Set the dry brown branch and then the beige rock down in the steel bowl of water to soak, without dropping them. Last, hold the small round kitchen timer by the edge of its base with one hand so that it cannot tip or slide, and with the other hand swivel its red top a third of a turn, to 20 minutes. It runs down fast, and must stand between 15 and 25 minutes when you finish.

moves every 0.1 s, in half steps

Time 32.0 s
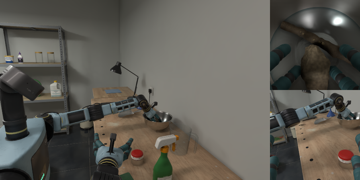C513 R483585379495507600599515504112t519434631i519566631m481566631r481434631e460651306 L538623517547579538556506418068t519542631i519458631m481472631r481529631e441592469

hold
L495502495490504499500
L495502491481510494500
L495504489475512491500
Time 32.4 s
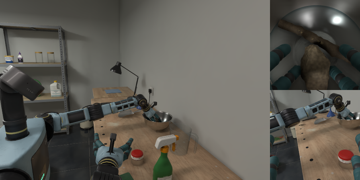C513 R483585379495507600599515504112t519434631i519566631m481566631r481434631e460651306 L538623517550581532554500416068t519542631i519458631m481472631r481528631e441592470

L495506487475514491500
L497508490477510491500
L497510492485508494500
L497510496
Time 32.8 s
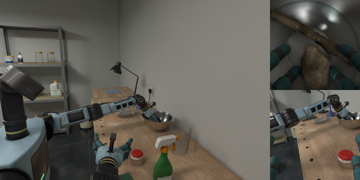C513 R482585379495507600599515504112t519434631i519566631m481566631r481434631e460651306 L538625516555581519549486414068t519542631i519458631m481472632r481528631e440592471

L496496498506498503500
hold
hold
L496496498
